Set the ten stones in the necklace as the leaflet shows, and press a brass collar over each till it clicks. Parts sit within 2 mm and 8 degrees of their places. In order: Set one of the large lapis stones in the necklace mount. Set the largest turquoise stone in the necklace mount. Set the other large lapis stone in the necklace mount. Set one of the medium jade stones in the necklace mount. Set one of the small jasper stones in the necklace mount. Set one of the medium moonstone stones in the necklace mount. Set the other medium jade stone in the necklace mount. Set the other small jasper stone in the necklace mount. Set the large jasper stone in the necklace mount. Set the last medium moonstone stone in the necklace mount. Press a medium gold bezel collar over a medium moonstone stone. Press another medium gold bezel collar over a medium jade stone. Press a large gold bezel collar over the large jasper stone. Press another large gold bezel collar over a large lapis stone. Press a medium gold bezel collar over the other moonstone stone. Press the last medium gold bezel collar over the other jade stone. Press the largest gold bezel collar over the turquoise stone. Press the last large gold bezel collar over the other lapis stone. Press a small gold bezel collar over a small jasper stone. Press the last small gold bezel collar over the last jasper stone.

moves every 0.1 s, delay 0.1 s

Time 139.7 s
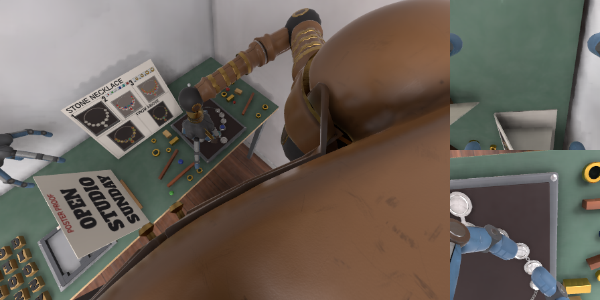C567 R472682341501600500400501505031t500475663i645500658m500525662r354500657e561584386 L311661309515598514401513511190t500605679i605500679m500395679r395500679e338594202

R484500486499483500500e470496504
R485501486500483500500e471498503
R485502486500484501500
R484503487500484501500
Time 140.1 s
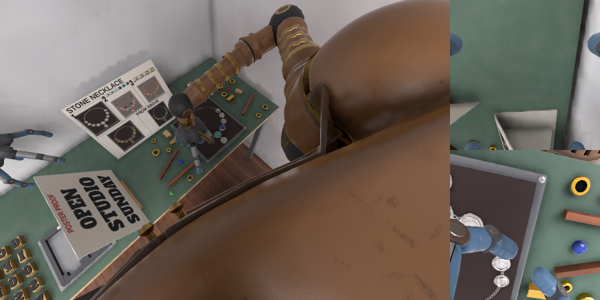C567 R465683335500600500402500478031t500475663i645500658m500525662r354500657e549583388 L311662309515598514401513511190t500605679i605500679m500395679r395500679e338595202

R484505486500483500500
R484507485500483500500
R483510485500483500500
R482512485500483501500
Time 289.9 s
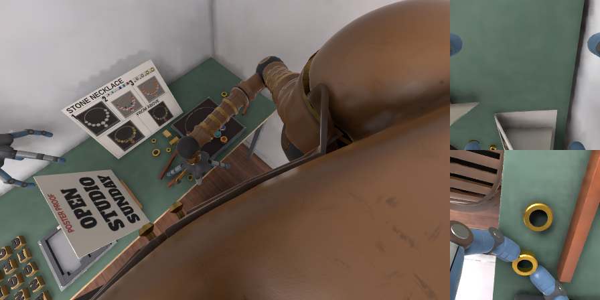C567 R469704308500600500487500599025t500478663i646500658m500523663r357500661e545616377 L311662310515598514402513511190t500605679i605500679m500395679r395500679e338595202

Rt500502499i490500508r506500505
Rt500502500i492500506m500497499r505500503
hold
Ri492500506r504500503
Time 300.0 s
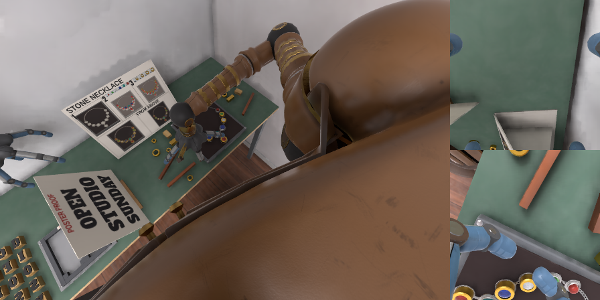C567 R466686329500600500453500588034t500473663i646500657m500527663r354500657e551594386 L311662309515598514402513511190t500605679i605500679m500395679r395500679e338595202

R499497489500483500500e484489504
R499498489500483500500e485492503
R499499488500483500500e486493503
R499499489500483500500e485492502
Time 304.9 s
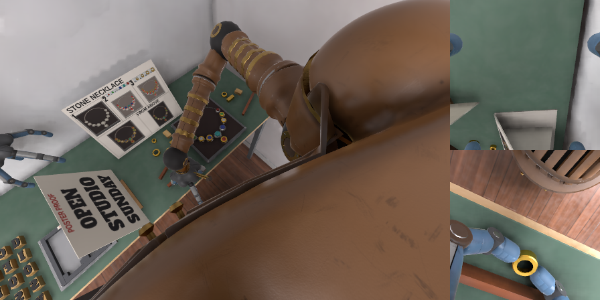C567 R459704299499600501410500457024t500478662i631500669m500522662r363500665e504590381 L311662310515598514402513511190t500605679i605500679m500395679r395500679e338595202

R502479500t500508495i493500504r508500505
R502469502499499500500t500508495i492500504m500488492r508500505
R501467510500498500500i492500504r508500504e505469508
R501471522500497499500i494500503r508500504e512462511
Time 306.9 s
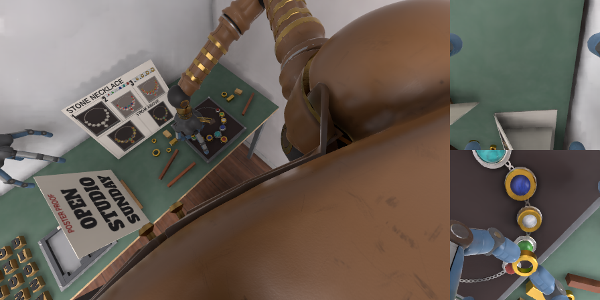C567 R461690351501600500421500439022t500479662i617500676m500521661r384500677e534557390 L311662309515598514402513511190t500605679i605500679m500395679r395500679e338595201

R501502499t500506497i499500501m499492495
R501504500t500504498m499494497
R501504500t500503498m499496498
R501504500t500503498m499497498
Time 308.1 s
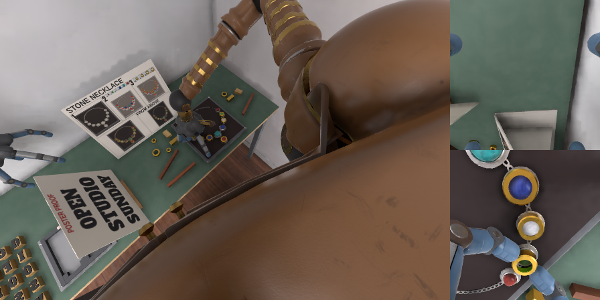C567 R461695351501600500421501439025t500478662i631500669m499522662r370500669e533561390 L311662309515598514402513511190t500605679i605500679m500395679r395500679e338595201

R501504499e498504500
R501503500i502500498r497500498
Rt500501500i502500498m500498499
R501502499i501500499
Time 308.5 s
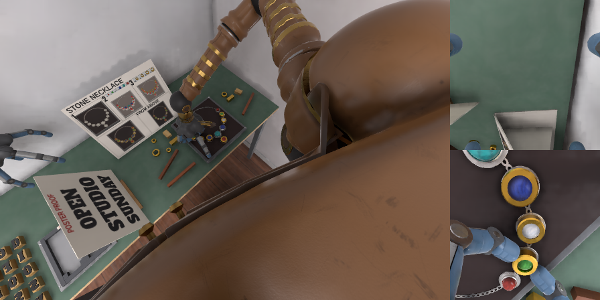C567 R461697351501600500421501439025t500478662i634500666m500523663r365500666e532562390 L311662309515598514402513511190t500605679i605500679m500395679r395500679e338595201

Ri500500501m500499500r501500501
Rt500500499i499500501m500501500
Rt500499499m500502500
Rt500498500m500503500
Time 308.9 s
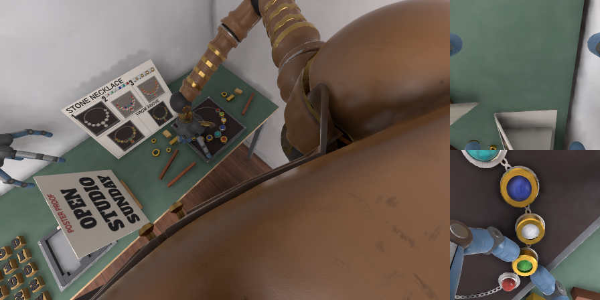C567 R461697351501600500421501439026t500477662i636500666m500523663r364500666e532562390 L311662309515598514402513511190t500605679i605500679m500395679r395500679e338595202

Rt500498500
Ri498500502r502500501
Rt500499500i497500502
Rr503500502
hold
Ri496500502
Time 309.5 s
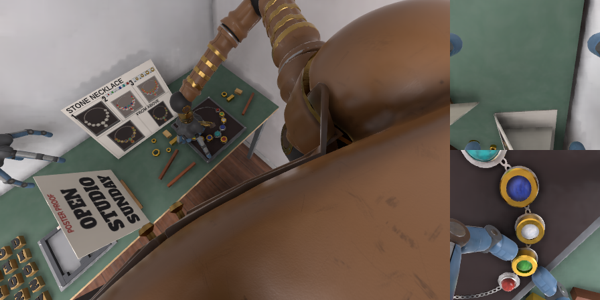C567 R461697351501600500421501439031t500475662i635500666m500526663r364500666e532562390 L311662309515598514402513511190t500605679i605500679m500395679r395500679e338595202

R502500500i496500503r504501503
R502496500499500501500
R501491500i496500503
R501491500i499500500r501500501
R502493500t500499500i508500495r493500495
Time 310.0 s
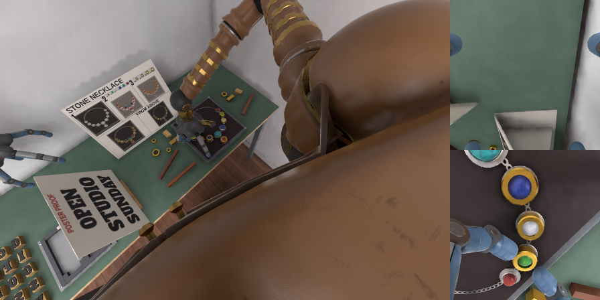C567 R461695351500600499421499439031t500475662i632500668m500526663r367500668e534561390 L311662309515598514402513511190t500605679i605500679m500395679r395500679e338595201

Ri511500492r490500492
R501498501i510500492r490500492
Rt500502500i506500494m500497500r492500493
Rt500504500m500495500
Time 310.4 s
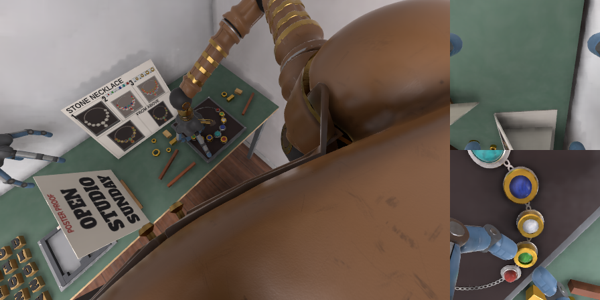C567 R461693351500600499421499439032t500474662i639500664m500526663r358500660e534559390 L311662309515598514402513511190t500605679i605500679m500395679r395500679e338595201

Rt500504501m500495500
Rt500504501m500495500
Rt500505500m500495500
Rt500505500m500495500
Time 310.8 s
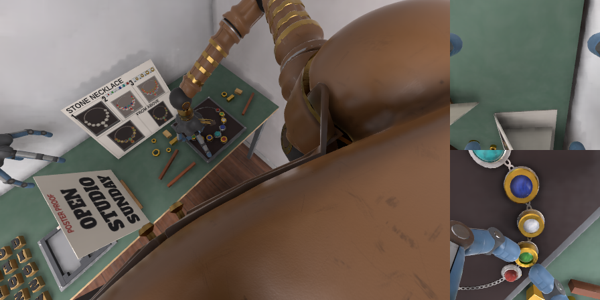C567 R461693351500600499421499439021t500479663i640500663m500520663r354500657e534559390 L311662309515598514402513511190t500605679i605500679m500395679r395500679e338595201

Rt500505500m500495500
Rt500505500m500495500
Rt500502499i506500495m500497498r500500501
Rt500507495i503500497m500488492r504500503
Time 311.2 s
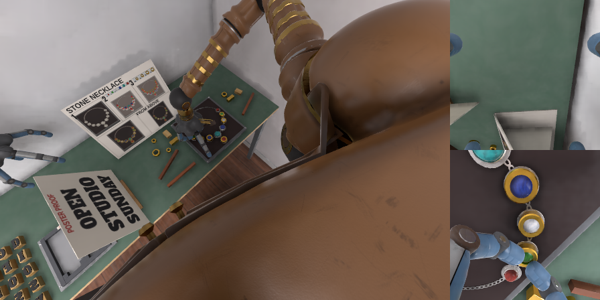C567 R461693351500600499421499439008t500486663i640500663m500514663r354500657e534559390 L311662309515598514402513511190t500605679i605500679m500395679r395500679e338595201

R501500499t500502498i505500496m500496497r501500501
R501504499t500507495i499500500m500490493r505500504
R501507500t500499503i503500498m500504504r497500498
R502509500t500501500i499500500m500498500r500500501
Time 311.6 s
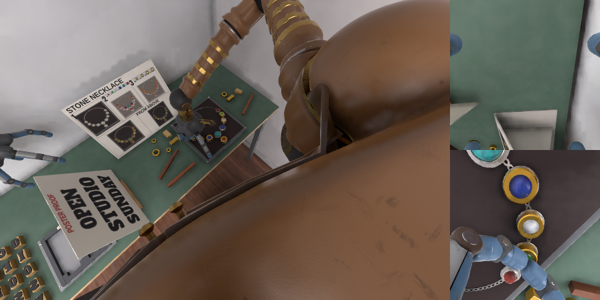C567 R460694351500600499421499439000t500491659i643500660m500507658r357500660e534560390 L311662309515598514402513511190t500605679i605500679m500395679r395500679e338595202

R502510499i492500506r508500506
R502512499t500503499i492500506m500494497r508500506
R501513499t500505498i492500506m500491495r508500506
R501513499t500509496i492500505m500486490r508500506
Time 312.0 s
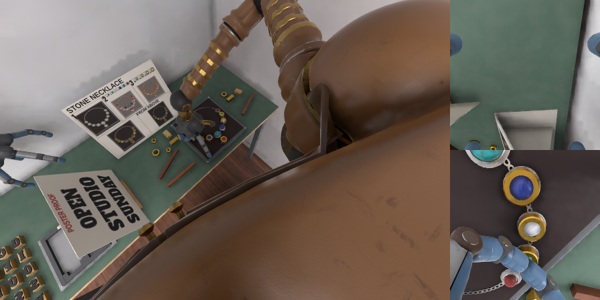C567 R460696352500600500421500439000t500491657i637500664m500507657r363500664e534562391 L310662310515598514401513511190t500605679i605500679m500395679r395500679e338595202

R501512499t500510495i493500505m500484489e496507500
R502506499t500506499i500500501m500490495r501500500
R501499499t500497504i509500494m500502503r491500493
R501495499t500491506i513500490m500511506r486500489
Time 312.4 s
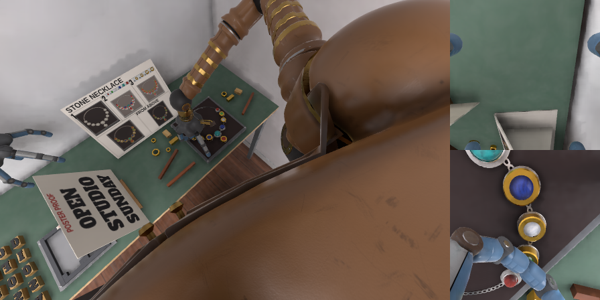C567 R460695352500600500421500439000t500492657i633500668m500506657r368500668e533560391 L310661310515598514402513511190t500605679i605500679m500395679r395500679e338595202

R502492499t500491505i511500491m500512506
R503492499t500493504i507500494m500509504r493500495
hold
Rt500499500
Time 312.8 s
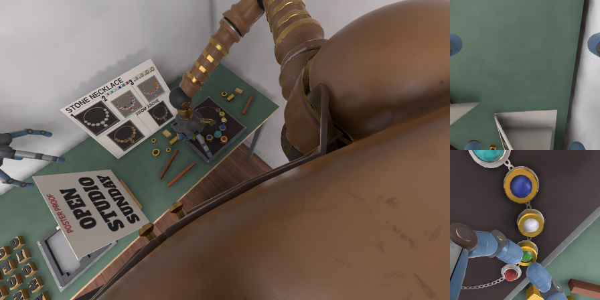C567 R461692351500600499421500439015t500482663i645500658m500517663r354500658e534558390 L311661309515598514402513511190t500605679i605500679m500395679r395500679e338594201

hold
R500500499t500498500m500503500
R497499493t500492500m500508500
R494497486t500487500m500514500
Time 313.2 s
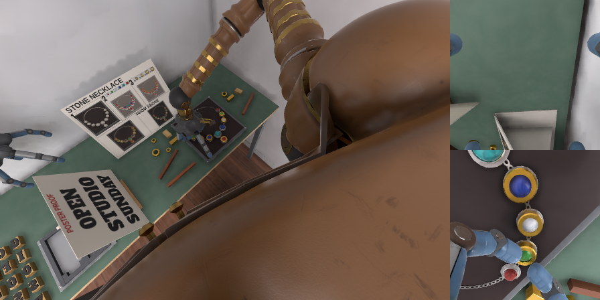C567 R460692351500600499421499439019t500480663i646500657m500519663r354500658e534558390 L311661309515598514402513511190t500605679i605500679m500395679r395500679e338594201

R489493477499500499500t500488500m500512500e479501498
R485490469497500498500t500493500e471501496
R482486464497500497500e468502495
R480484461496500497500e467502494 Le500500505
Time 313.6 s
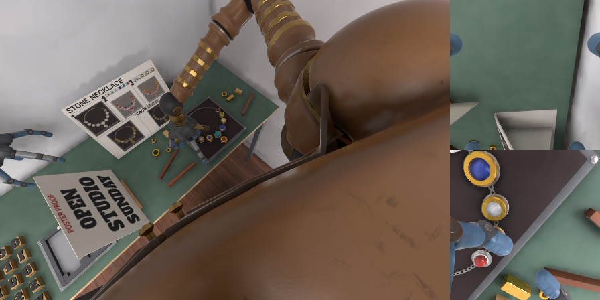C567 R454690339502600497421500439045t500467663i646500657m500532663r354500658e526560390 L311662309515598514401513511190t500605679i605500679m500395679r395500679e338595201

R480487459495500496500m500501500e463505491
R479491458495500496500e462509490
R478495458496500497500e463512489
R479499459496500497500e463515487
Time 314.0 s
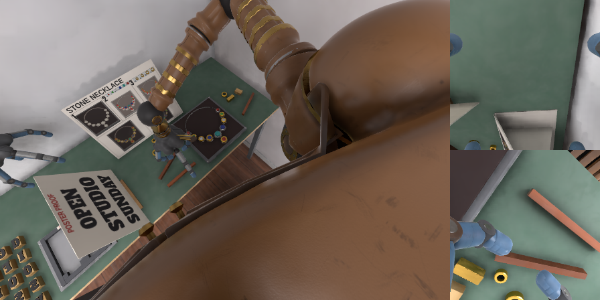C567 R446684323507599491420500440046t500467663i646500657m500533663r354500658e510561386 L311662309515598514402513511190t500605679i605500679m500395679r395500679e338595202

R481502462496500497500
R484503468
R489503478498500500500
R494503486
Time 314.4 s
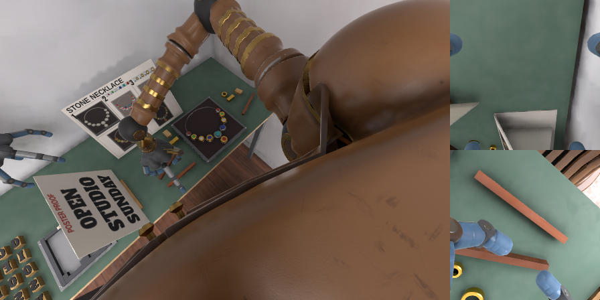C567 R437685307511598486420501440046t500467663i646500657m500533663r354500658e495567381 L311661309515598514402513511190t500605679i605500679m500395679r395500679e339595202

R499501493
hold
hold
hold
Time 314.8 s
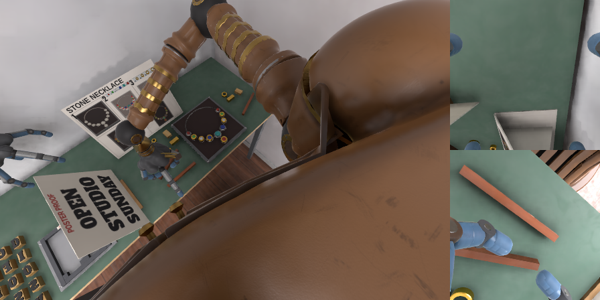C567 R435686303511598485420500440046t500467663i646500657m500533663r354500658e492569379 L311661310515598514402513511190t500605679i605500679m500395679r395500679e339595202

hold
R501505500e496504497
R501512500e496508497
R501515500e495510496
R501515499
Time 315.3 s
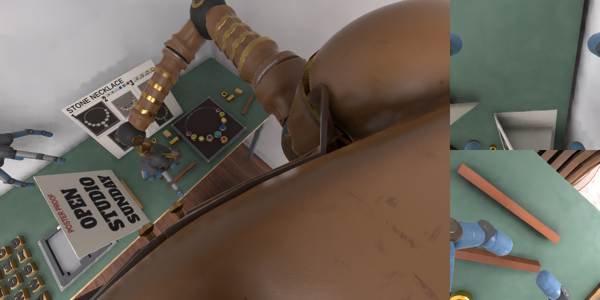C567 R435688303512598485420500439046t500467663i646500657m500533663r354500658e492571379 L311662309515598514402513511190t500605679i605500679m500395679r395500679e339595202

R501513499
R502510500
R502507500
R501505500
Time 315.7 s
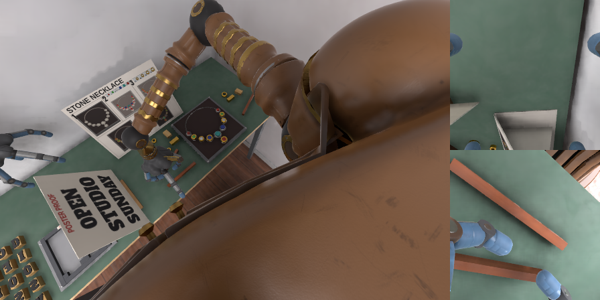C567 R435694303511598485420500440046t500467663i646500657m500533663r354500658e491575378 L311662309515598514402513511190t500605679i605500679m500395679r395500679e339595202

hold
R502500499
R504499497
R507499495
